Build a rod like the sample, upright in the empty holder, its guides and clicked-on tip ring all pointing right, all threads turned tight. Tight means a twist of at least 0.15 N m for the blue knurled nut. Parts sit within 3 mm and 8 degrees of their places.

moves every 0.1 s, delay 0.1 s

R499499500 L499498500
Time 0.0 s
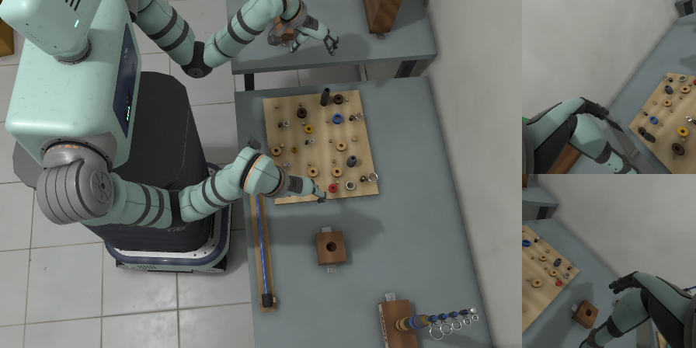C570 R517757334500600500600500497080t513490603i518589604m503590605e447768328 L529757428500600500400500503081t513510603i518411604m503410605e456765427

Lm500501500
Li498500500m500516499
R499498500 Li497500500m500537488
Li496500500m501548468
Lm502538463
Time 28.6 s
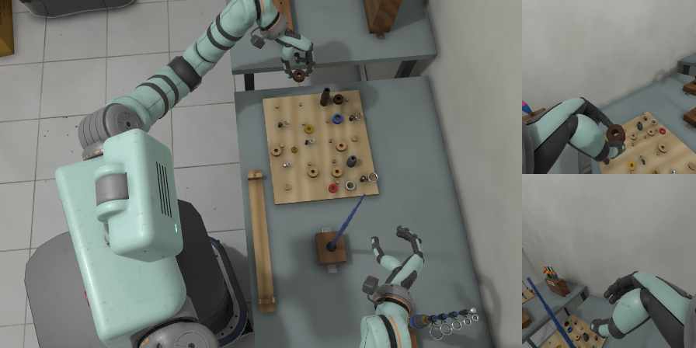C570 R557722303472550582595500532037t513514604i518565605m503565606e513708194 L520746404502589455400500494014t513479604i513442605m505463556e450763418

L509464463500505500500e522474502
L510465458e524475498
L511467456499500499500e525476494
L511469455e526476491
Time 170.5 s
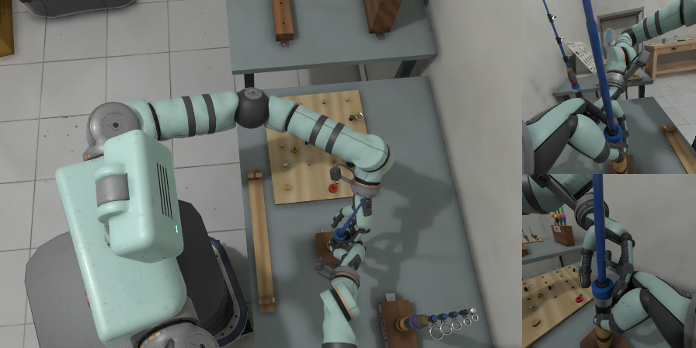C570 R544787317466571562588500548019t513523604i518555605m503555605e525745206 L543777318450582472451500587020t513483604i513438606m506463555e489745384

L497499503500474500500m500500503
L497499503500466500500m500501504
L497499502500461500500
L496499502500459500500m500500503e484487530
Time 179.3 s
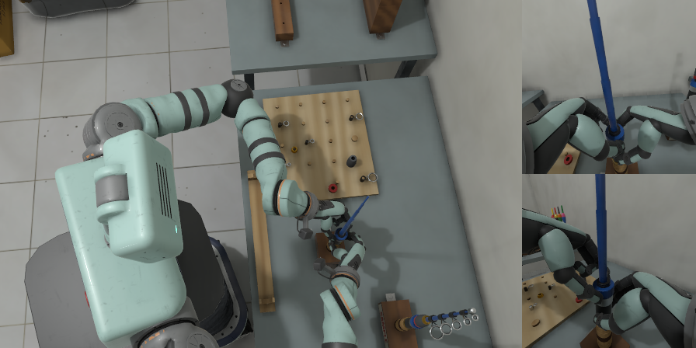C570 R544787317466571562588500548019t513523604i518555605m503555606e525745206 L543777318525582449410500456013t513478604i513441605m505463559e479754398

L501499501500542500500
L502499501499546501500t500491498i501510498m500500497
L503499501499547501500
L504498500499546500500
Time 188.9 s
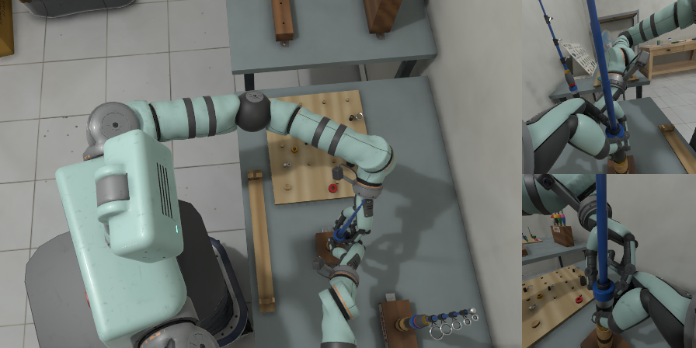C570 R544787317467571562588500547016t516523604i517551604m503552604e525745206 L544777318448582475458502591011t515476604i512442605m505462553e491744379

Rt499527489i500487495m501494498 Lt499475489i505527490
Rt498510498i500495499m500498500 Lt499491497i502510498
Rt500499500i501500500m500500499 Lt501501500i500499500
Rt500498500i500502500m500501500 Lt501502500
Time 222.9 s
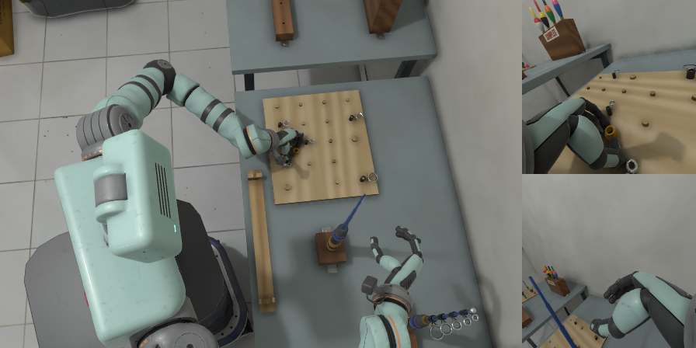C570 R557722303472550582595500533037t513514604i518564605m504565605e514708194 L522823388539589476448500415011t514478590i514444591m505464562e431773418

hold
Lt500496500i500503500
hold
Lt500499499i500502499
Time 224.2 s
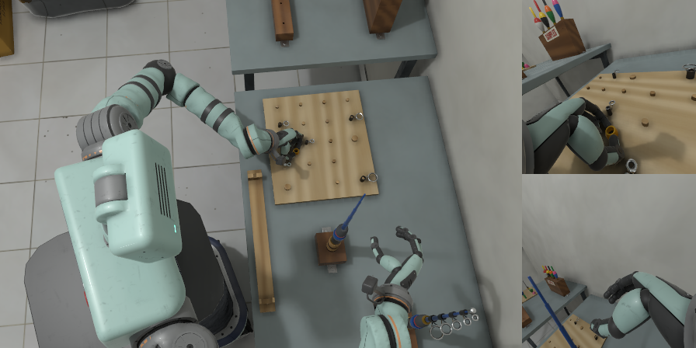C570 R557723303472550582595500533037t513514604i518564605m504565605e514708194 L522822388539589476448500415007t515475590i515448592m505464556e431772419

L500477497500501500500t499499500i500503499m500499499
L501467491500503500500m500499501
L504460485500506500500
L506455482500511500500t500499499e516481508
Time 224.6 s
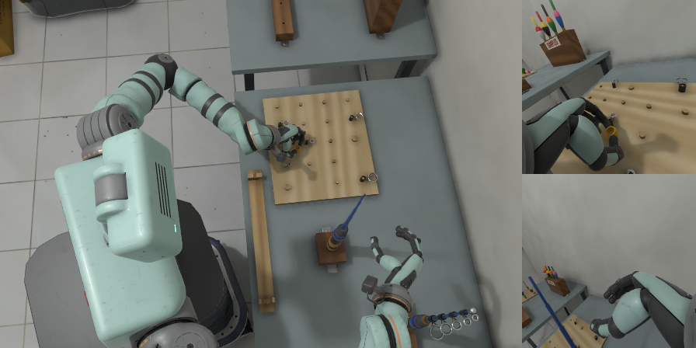C570 R557722303472550582595500533037t513514604i518564605m504565605e513708194 L524809384537589474444500417007t514476591i515449592m505463556e434768420

L507453480500515500500e517475510
L507451479500517500500e517474509
L506451479499517500500e517473507
L506452480499517500500t500498499
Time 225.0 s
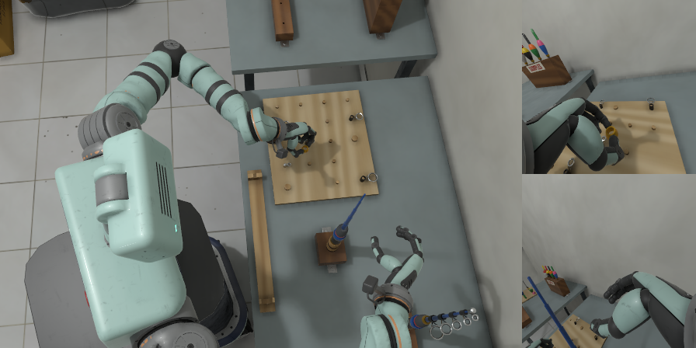C570 R557723303472550582595500533037t513514604i518564605m504565605e513708194 L527788375530589466426500433007t514476591i515449592m505463556e441757425

L507451479500517500500i501503498
L507452479500517500500t500496499i501505498m500500499
L507452478499517500500
L507452478499517500500t500496498
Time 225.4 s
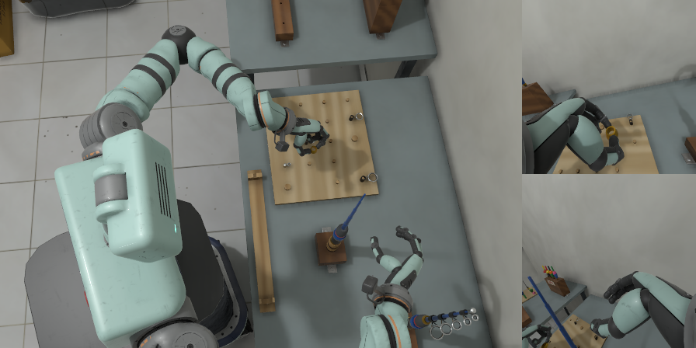C570 R557723303472550582595500533037t513514604i518564605m504565605e513708194 L530768365520589460411500454007t514476591i515449592m505463556e450745425

L507452477500517500500m500500499
L507453477500517500500
L507453477499517499500
L508453476499517499500
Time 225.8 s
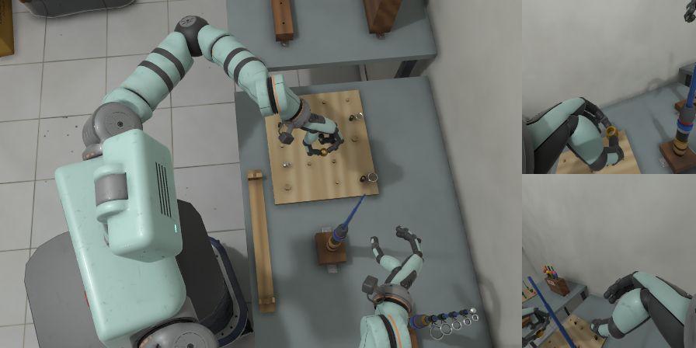C570 R557723303472550582595500533037t513514604i518564605m504565605e513708194 L534747355510589456402500479007t514476591i515449592m505463555e460734422

L507454476500516500500t500497499i500504498
L507454476500512500500m500500501
L507454475499508500500t500498499
L506454474m500500502
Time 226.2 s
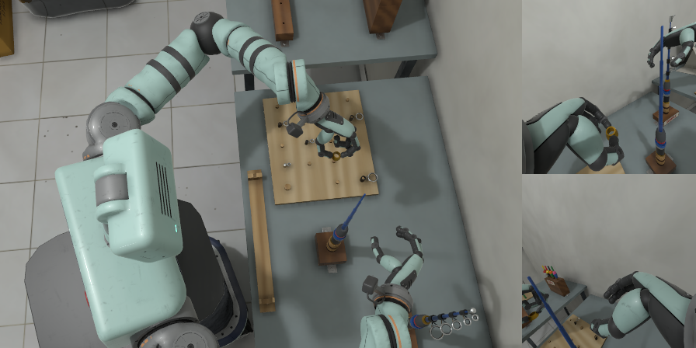C570 R557723303472550582595500533037t513514604i518564605m504565605e513708194 L537727344500589455400499498007t514476591i515449592m505463555e471722415

L505454474e521472476
L506454474
L506456473
L506463468
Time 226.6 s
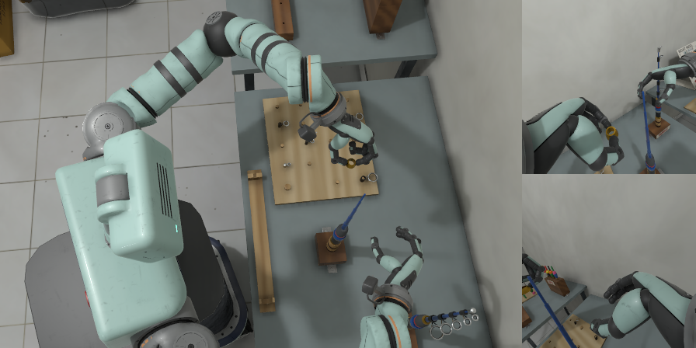C570 R557723303472550582595500533037t513514604i518564605m504565605e513708194 L541708332500589455400499499007t514476591i515449592m505463557e479707403

L505473464500500499500
L503486468t500497498
L501498476
L499501488m500500499
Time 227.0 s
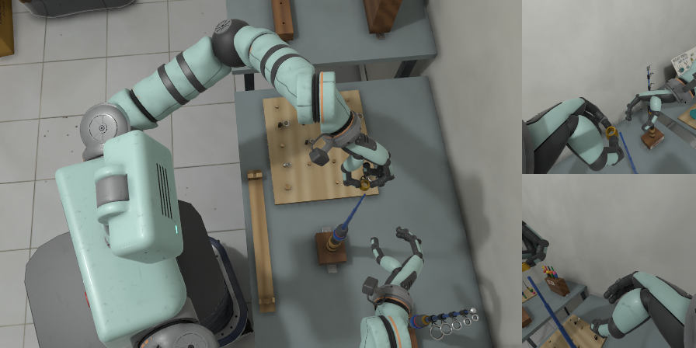C570 R557723303472550582595500533037t513514604i518564605m504565605e513708194 L543701318500589455400499499007t514476591i515449592m505463557e484700392

Lt500498499
Lm500501500
hold
hold
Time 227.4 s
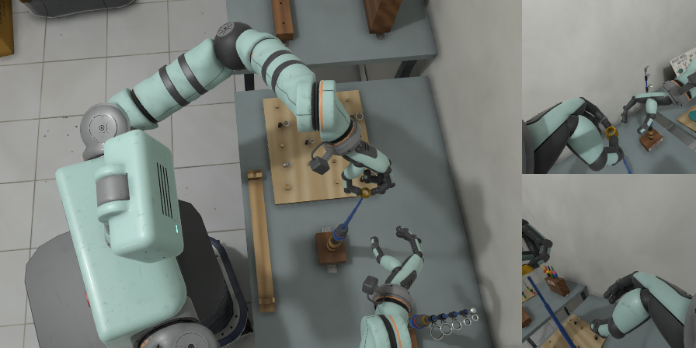C570 R557723303472550582595500533037t513514604i518564605m504565605e513708194 L543702317500589455400500499007t514476591i515449592m505463556e485700392

hold
L500509501
L500522501
L499535501
L499544501e504534508
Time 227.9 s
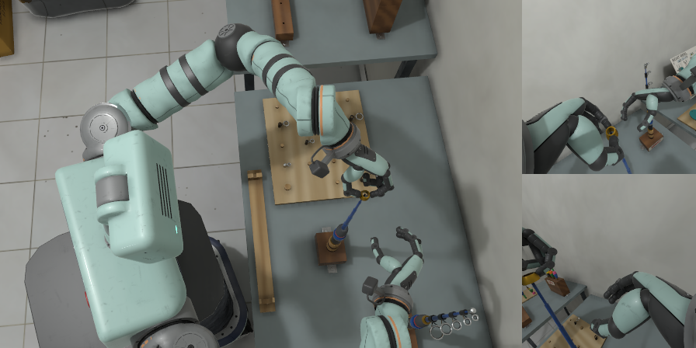C570 R557723303472550582595500533037t513514604i518564605m504565605e513708194 L544709317501589455400500499007t514476591i515449592m505464557e485706394

L499548501
L498549501
L498549501
L498549500
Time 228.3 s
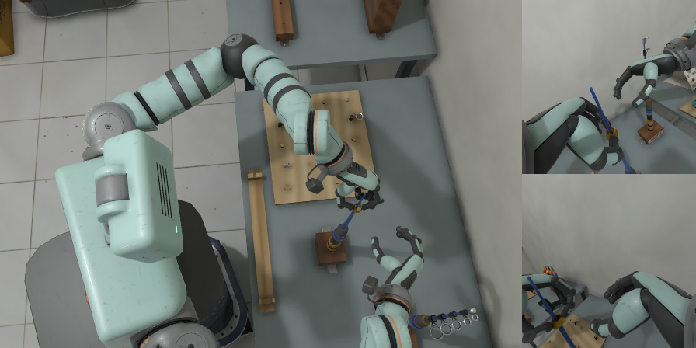C570 R557723303472550582595500533037t513514604i518564605m504565605e513708194 L544728317501589455400500499007t514476591i515449592m505464557e486718397

L498549500
L499548501
L499544501
L498536500
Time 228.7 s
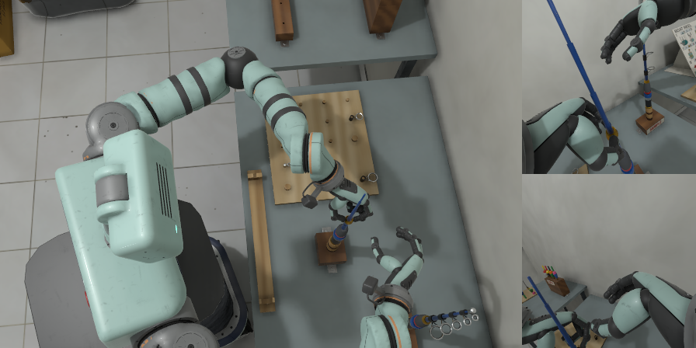C570 R557723303472550582595500533037t513514604i518564605m504565605e513708194 L544753317500589455400500499007t514476591i515449592m505464557e483736399

L498525500
L499514501i501503499
L499505501t500499500i500501500
Lt500501500i500499500
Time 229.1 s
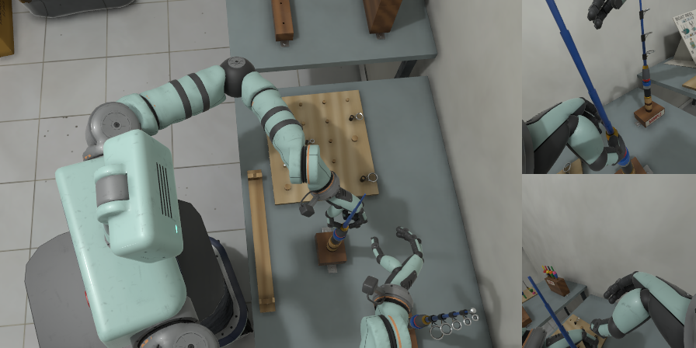C570 R557723303472550582595500533037t513514604i518564605m504565605e513708194 L544763317500589455400500499007t514476591i515449592m505464557e482742400

L498499500t500502500i500498500
Lt500503500i500497500
Lt500503500
Lt499505500i499493499m500500501
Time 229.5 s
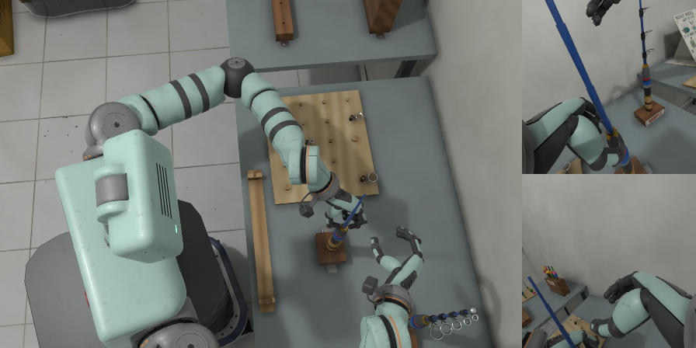C570 R557723303472550582595500533037t513514604i518564605m504565605e513708194 L544763317500589455400500499010t514478591i515447592m505464557e482742399

Lt500502500m500500503
Lm500500504
Li500499500m500500504
Lm500500503
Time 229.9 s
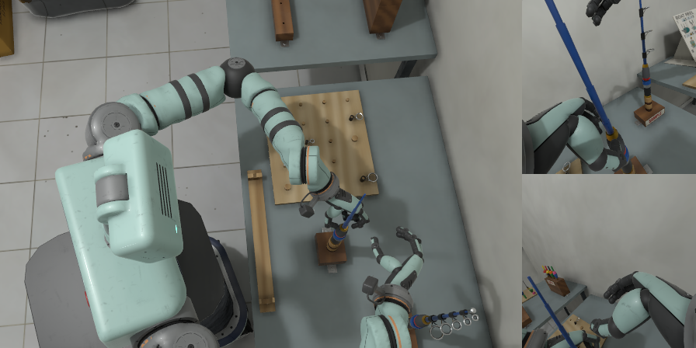C570 R557723303472550582595500533037t513514604i518564605m504565605e513708194 L544763317500589455400500499016t514481591i514440591m505464560e482742399

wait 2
Li500499502
Lt500505506i498493508
Lt500515513i498482513
Lt501524513i499476511
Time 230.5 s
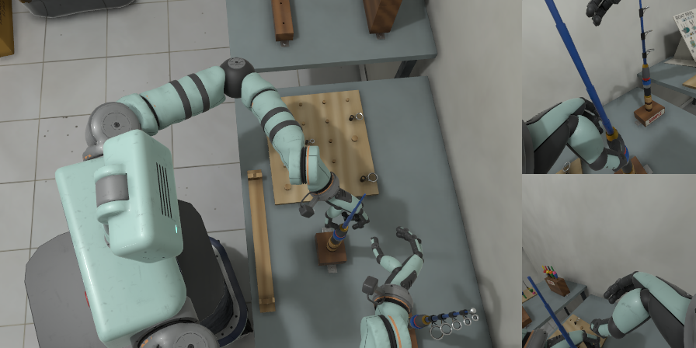C570 R557723303472550582595500533037t513514604i518564605m504565605e513708194 L544763317500589455400500499024t514485597i513433600m505464562e482742399

Lt501526507i500480505
Lt498517501
Lt498508498i501495498
Lt498503499
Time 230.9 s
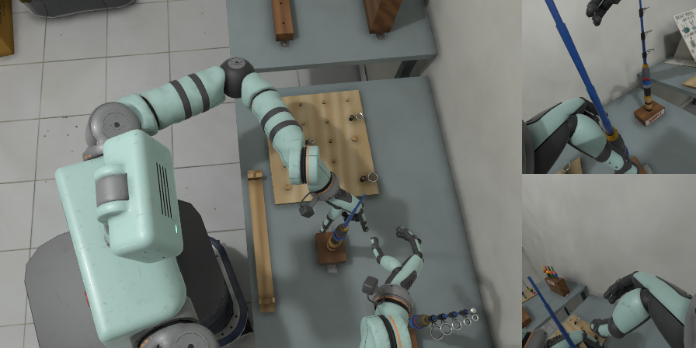C570 R557723303472550582595500533037t513514604i518564605m504565605e513708194 L544763317500589455400500499058t514509604i513413605m505464562e482742399

hold
Li500497499
hold
hold
L499496513t500495501i500507501
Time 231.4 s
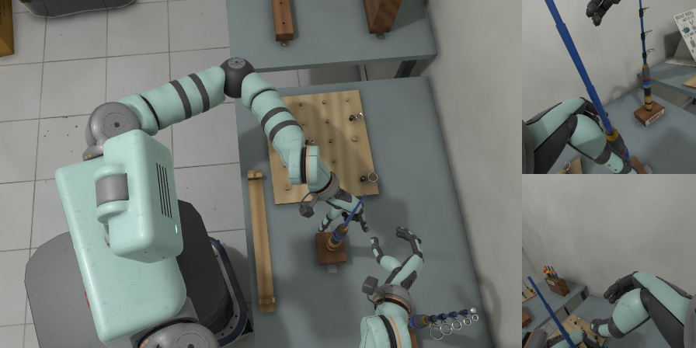C570 R557723303472550582595500533037t513514604i518564605m504565605e513708194 L544763317500589455400500499060t513511603i513412604m505464562e482742399

L500496526500499500500t500489501i500512501
L501503537499496499500t500488501i500512501e482508520
L503510543499492499500t500487500i500508499e478513522
L503515539499487499500t500488500i500508499
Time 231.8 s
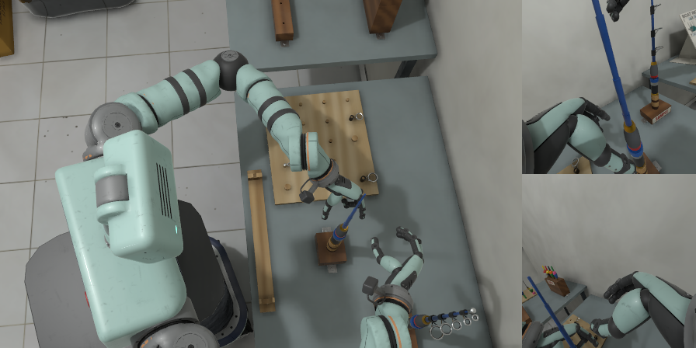C570 R557722303472550582595500533037t513514604i518564605m504565605e513708194 L544764329503589454400501494043t513500604i513425606m505464562e475744408

L503518532499483499500t500487500i500510500
L503518528499482499500t500487500i500512500
L503518527498482499500t500489500i500512500
L503518528498481498500t500491500i500505500
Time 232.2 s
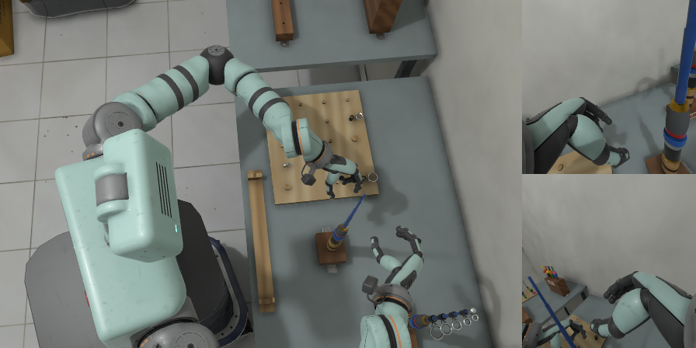C570 R557723303472550582595500533037t513514604i518564605m504565605e513708194 L546772344516588454405501470023t513486604i513436606m505464562e468750413

L503518528499481498500t500499500i500505500
L503518527499481499500t500498500
L504518526498481499500i500505499
L505519523498482498500t500494499i500508498m500500498
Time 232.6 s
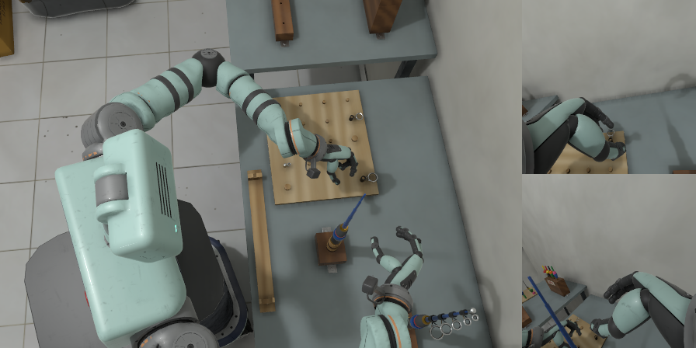C570 R557723303472550582595500533037t513514604i518564605m504565605e513708194 L549781356530586458417502444016t513481605i513442606m505464562e463756413

L505520520499482498500t500499500i500501500m500500501
L506521517499481499500t500499500i500498501
L507522515499481499500
L508523512499481498500
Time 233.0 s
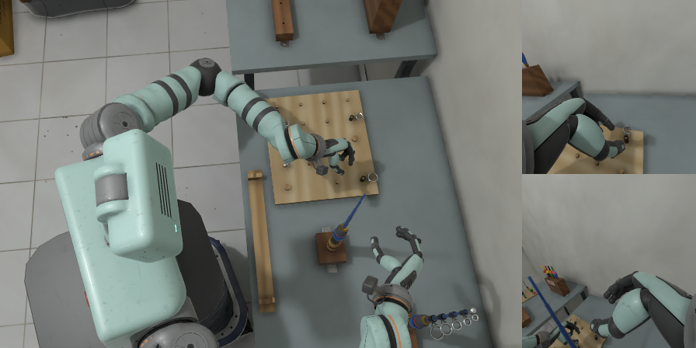C570 R557723303472550582595500533037t513514604i518564605m504565605e513708194 L552790365542584466436502423012t513479604i513444605m505464562e462764409

L509524508498481498500e507516481
L511525505498482499500
L512526502499483499500
L511524500499487499500e507517473
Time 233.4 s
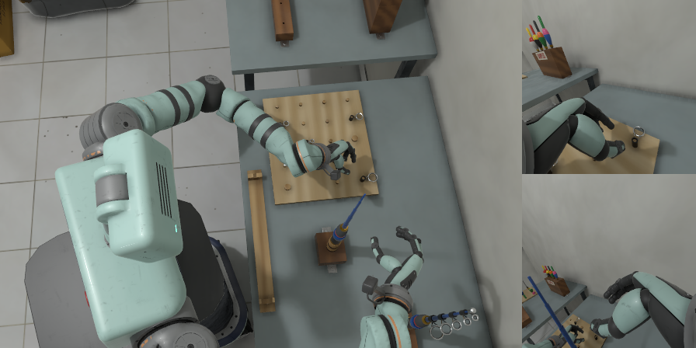C570 R557723303472550582595500533037t513514604i518564605m504565605e513708194 L557802369552583477460500408013t513479604i513443606m505464563e465772400

L509520498500493499500e504515476
L505511499500497499500
L501503500
L499499500
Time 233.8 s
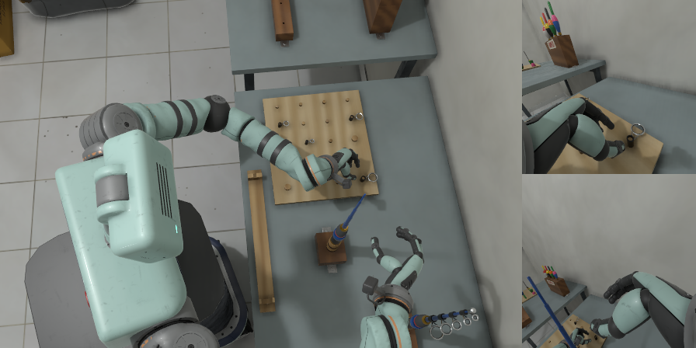C570 R557723303472550582595500533037t513514604i518564605m504565605e513708194 L561810369555582482469500405013t513479604i513443606m505464563e466776394

hold
hold
hold
L502504499
L506510498
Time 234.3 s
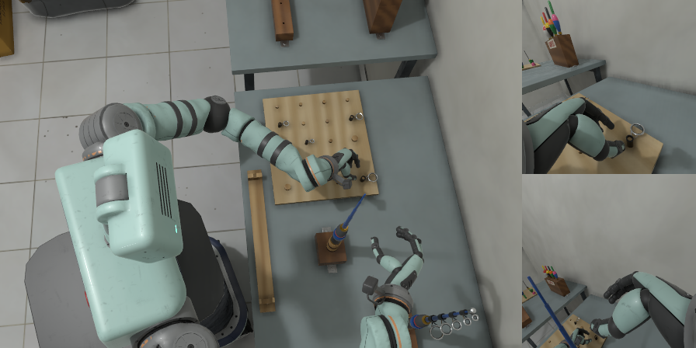C570 R557723303472550582595500533037t513514604i518564605m504565605e513708194 L561811368555582482469500405013t513479604i513443606m505464563e466776393

L508513498500499500500
L508514497t500497500i500503500
L508512498i500505499m500500499
L506509498t500494499i500507498m500500498
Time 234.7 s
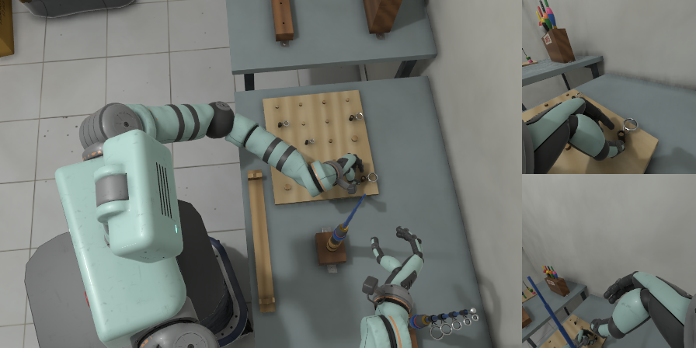C570 R557723303472550582595500533037t513514604i518564605m504565605e513708194 L566817367555582483470500405010t513477604i513445606m505464563e469776389

L503505499t500499500i500502500m500499500
Lt500496499i500504499m500500499
Lt500501501i500498501m500500501
Lt500499500i500501500
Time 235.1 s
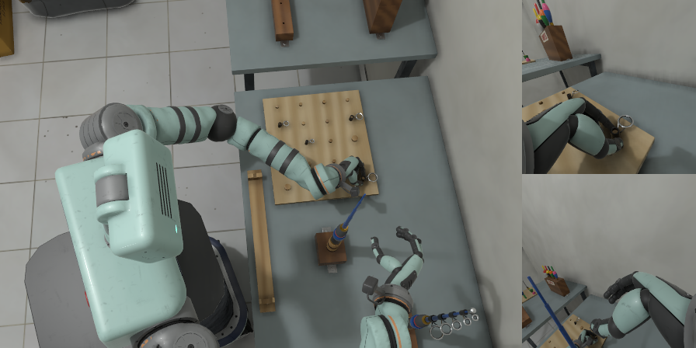C570 R557723303472550582595500533037t513514604i518564605m504565605e513708194 L567819367555582483470500405005t513474604i513449605m505464562e470776387

Lt500497501i500503501
Lt500495500
Li500504500
Lt500497499i500503499
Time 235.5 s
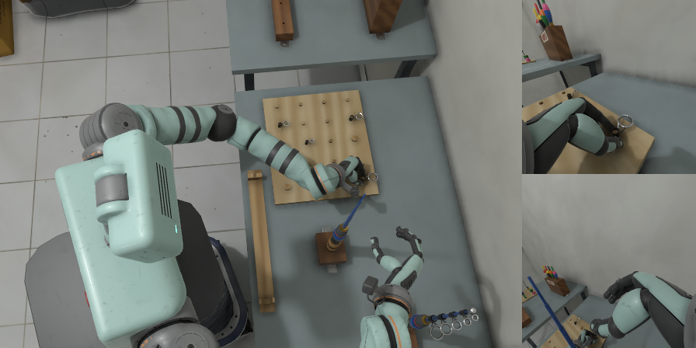C570 R557723303472550582595500533037t513514604i518564605m504565605e513708194 L567819367555582483470500405003t513473605i513450606m505464562e470776387

Lt500495498i501506497m500500498
Lm500500497
Lt500493498i501507498
Lt501492498m500500497
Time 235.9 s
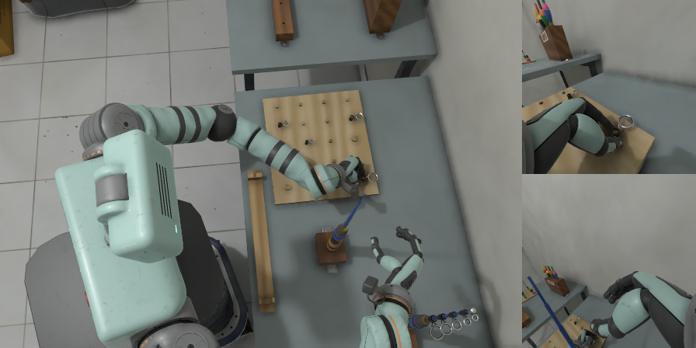C570 R557723303472550582595500533037t513514604i518564605m504565605e513708194 L567819367555582483470500405003t513473604i513451605m506464560e470776387

Lm500500497
hold
hold
L499495501m500500498
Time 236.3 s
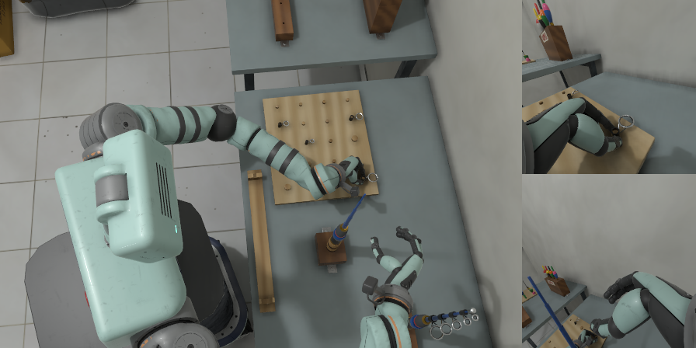C570 R557723303472550582595500533037t513514604i518564605m504565605e513708194 L567819367555582483470500405002t513472604i513450606m506463557e470776387

L499490501
L498483500
L498475500e503493506
L498464500500503500500e504489510
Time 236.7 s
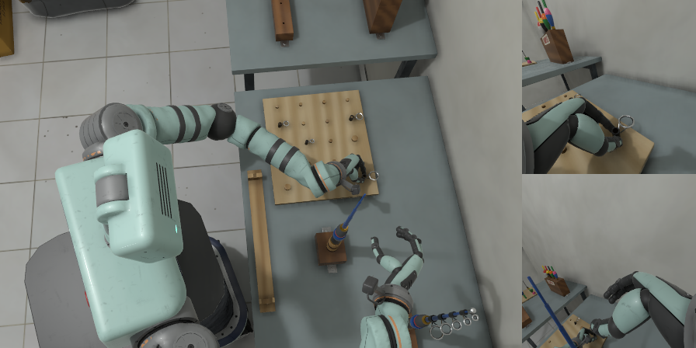C570 R557723303472550582595500533037t513514604i518564605m504565605e513708194 L566812367555582483470500405002t513472604i513450606m506463556e470774389

L498454499500506500500e503487513
L497449499500511500500e503483518
L497448499500516500500e502479523
L498448499500518500500e502476523
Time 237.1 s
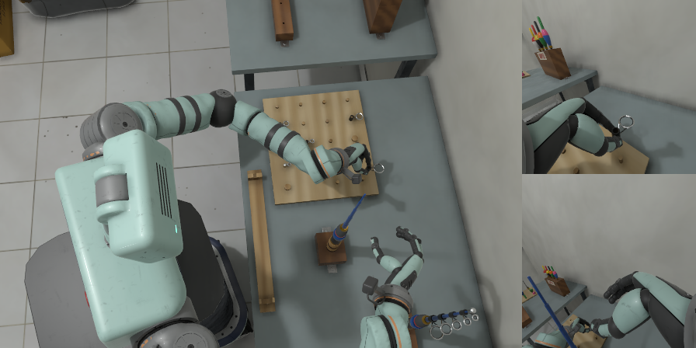C570 R557723303472550582595500533037t513514604i518564605m504565605e513708194 L566791366551582474455500411002t513472604i513450606m506463556e471767397

L497449498500519500500e502475521
L496450497500519500500e502474519
L495450496500519500500
L494450495499519500500
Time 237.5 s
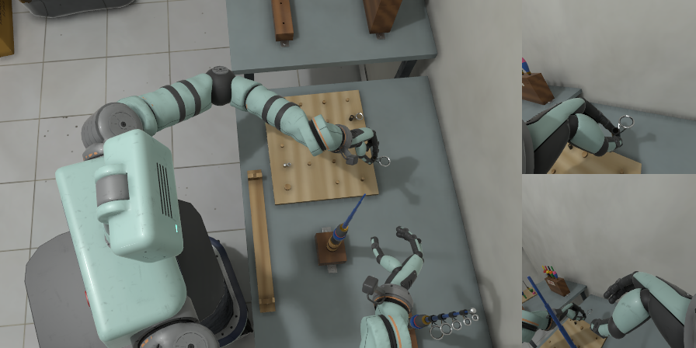C570 R557723303472550582595500533037t513514604i518564605m504565605e513708194 L564770364542582461432500427002t513472604i513450606m506463556e471756406

L493451493499519500500
L492452491500518500500
L492453489500518500500
L491454487499519500500
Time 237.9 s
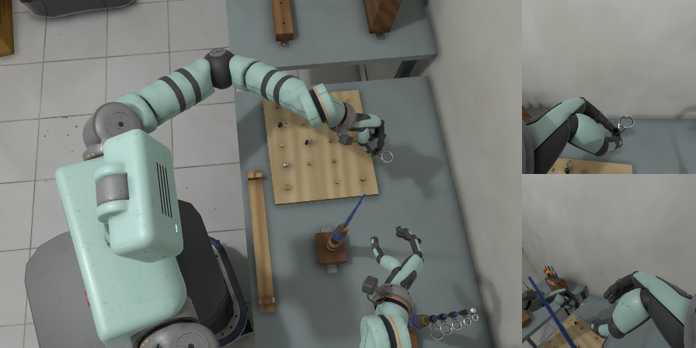C570 R557723303472550582595500533037t513514604i518564605m504565605e513708194 L561749359529582451414500449002t513472604i513450606m506463556e473745410

L489454486499519500500
L487455485500519500500
L486455483500519500500
L486456481500518500500
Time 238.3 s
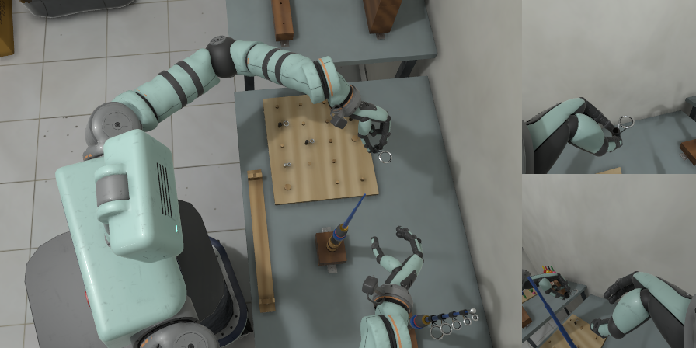C570 R557723303472550582595500533037t513514604i518564605m504565605e513708194 L556730352514582445403500476002t513472604i513450606m506463556e476734409

L485457479499518500500
L484458478499519500500
L483458478500519500500
L483458478500518500500
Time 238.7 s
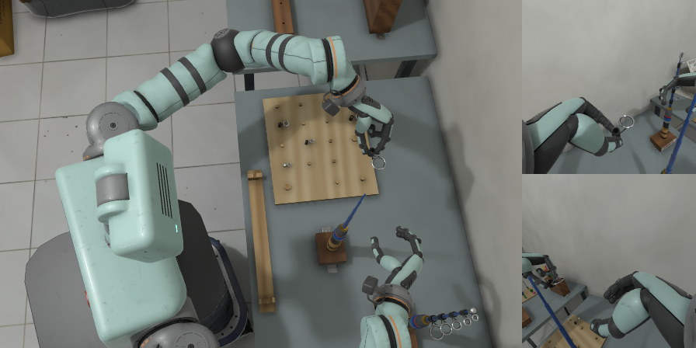C570 R557723303472550582595500533037t513514604i518564605m504565605e513708194 L549712342498582443400500504002t513472604i513450606m506463556e481722405

L483460475499518500500
L486467470499516500500
L490476466500513500500
L494487471500508500500
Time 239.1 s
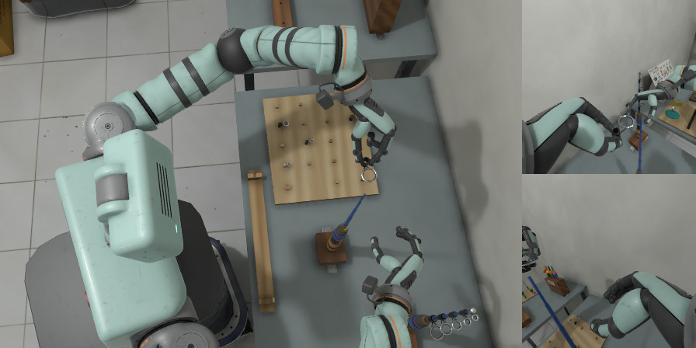C570 R557723303472550582595500533037t513514604i518564605m504565605e513708194 L544698331485582445403500526002t513472604i513450606m506463556e484713398

L497497480e508500485
L499501489
L499500495
hold
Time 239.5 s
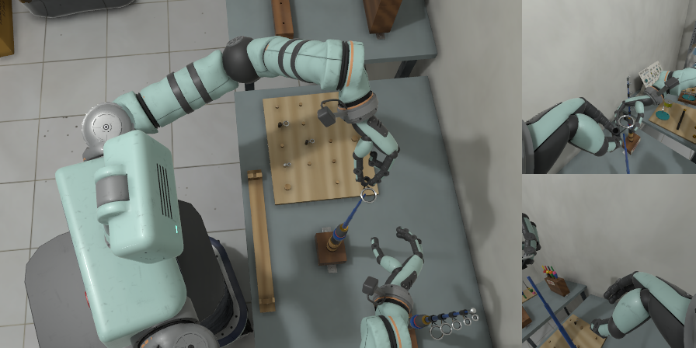C570 R557723303472550582595500533037t513514604i518564605m504565605e513708194 L543697323482582445405500531002t513472604i513450606m506463556e488711391

L498499500
hold
hold
L499499501500501500500
hold
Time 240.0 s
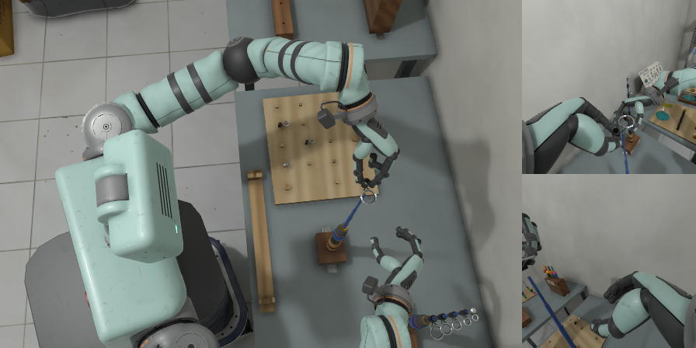C570 R557723303472550582595500533037t513514604i518564605m504565605e513708194 L543697322482582445405500531002t513472604i513450606m506463556e488711391

L499499498499500499500
L499501493496500500500
L499504492496500500500
L499506494497500500500
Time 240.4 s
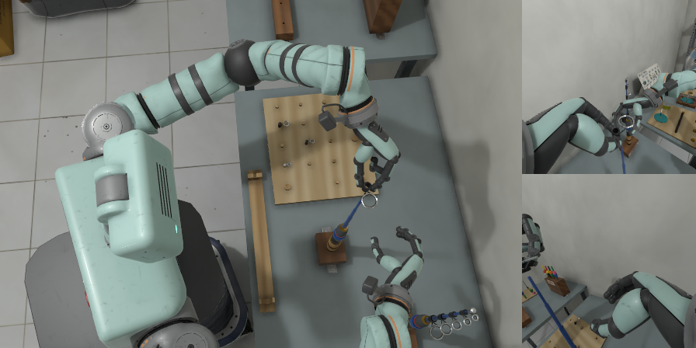C570 R557723303472550582595500533037t513514604i518564605m504565605e513708194 L544699320482580443405501531002t513472604i513450606m506463556e489713390

L498510497
L498515499
L498522501
L498530501
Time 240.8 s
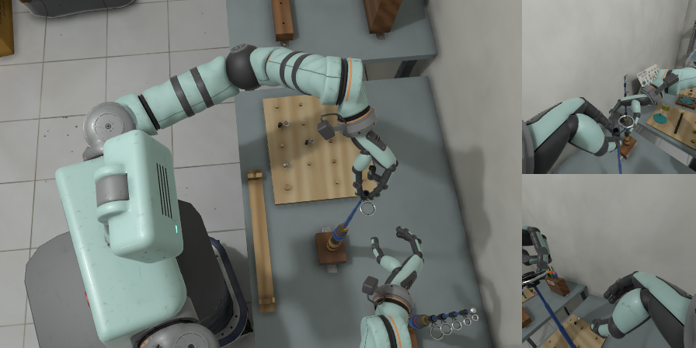C570 R557723303472550582595500533037t513514604i518564605m504565605e513708194 L544706319482579441405501531002t513472604i513450606m506463556e489720392

L499535501
L499536501e497532503
L498533500e497530502
L498528500e497524501
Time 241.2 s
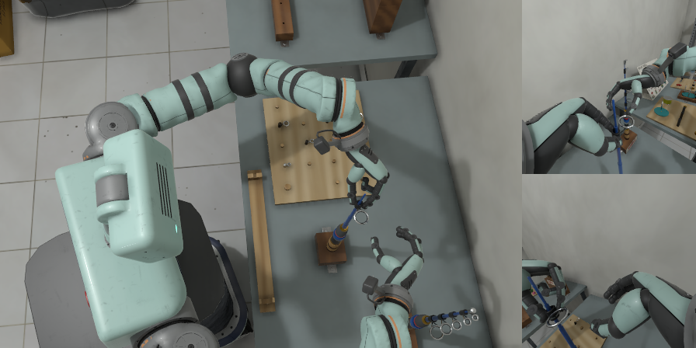C570 R557723303472550582595500533037t513514604i518564605m504565605e513708194 L544722319482579441405501531002t513472604i513450606m506463556e487732394

L498526501
L498528501
L498526501
L499518501
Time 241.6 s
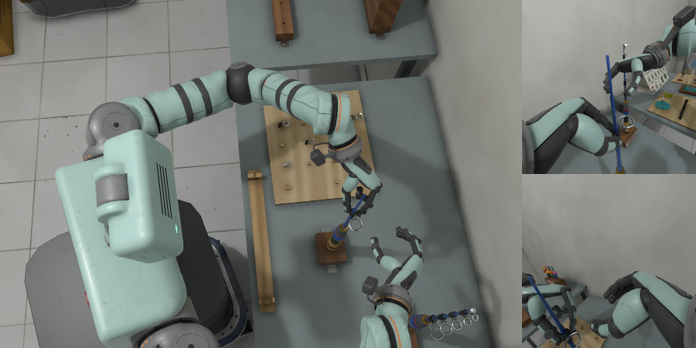C570 R557723303472550582595500533037t513514604i518564605m504565605e513708194 L544734319482579441405501531002t513472604i513450606m506463556e485742395

L499511501
L499506500
L498506500
L498509501
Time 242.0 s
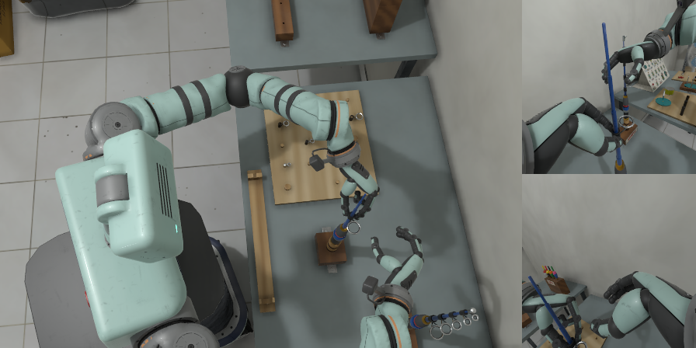C570 R557723303472550582595500533037t513514604i518564605m504565605e513708194 L544739319482579441405501531002t513472604i513450606m506463556e484745395

L498516501
L499525501
L499525500e494521496
L498519500e495517496
